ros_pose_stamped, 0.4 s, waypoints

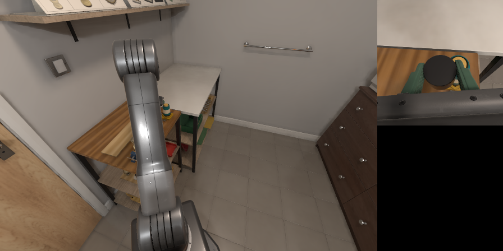R 756 -101 136, 70 -37 -61, -47 -88 0, 49. Base. Camera -88 -26 648, 72 -24 -66, -31 -95 0
pose: {position: {x: 0.7559, y: -0.1008, z: 0.1365}, orientation: {x: 0.870, y: -0.216, z: 0.429, w: 0.108}}
gripper: {position: 0.0489}
base: {forward: 0.0000, left: 0.0000, turn_left: 0.000}

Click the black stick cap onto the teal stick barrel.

pose: {position: {x: 0.7628, y: -0.1452, z: 0.1342}, orientation: {x: 0.863, y: -0.242, z: 0.428, w: 0.121}}
gripper: {position: 0.0377}
